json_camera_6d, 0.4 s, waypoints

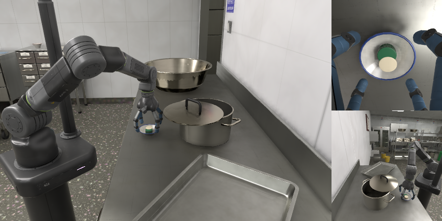R -80 71 1139, 1 92 39, -62 -30 72, 108, tips 0 -62 147, 62 0 147, 0 62 147, -62 0 147. Camera 557, -1 -92 -39
{"arm": {"position": [-0.080, 0.071, 1.139], "rotation": [-0.781, 0.251, -0.572, -0.624, -0.296, 0.723], "gripper": 0.108, "thumb": [0.000, -0.062, 0.147], "index": [0.062, 0.000, 0.147], "middle": [0.000, 0.062, 0.147], "ring": [-0.062, 0.000, 0.147]}}

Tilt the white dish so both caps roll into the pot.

{"arm": {"position": [-0.080, 0.097, 1.150], "rotation": [-0.782, 0.252, -0.570, -0.623, -0.295, 0.724], "gripper": 0.102, "thumb": [0.000, -0.061, 0.146], "index": [0.057, 0.000, 0.147], "middle": [0.000, 0.057, 0.147], "ring": [-0.057, 0.000, 0.147]}}
